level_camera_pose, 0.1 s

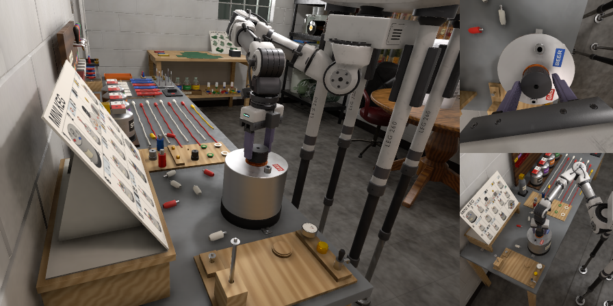R 98 326 704, 1 100 -1, 75 0 66, 62. Base. Camera 518, 3 43 90, 100 -7 0
R525581426501600499575500566062 B500500500

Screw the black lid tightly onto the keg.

R525581426500600500534500594062
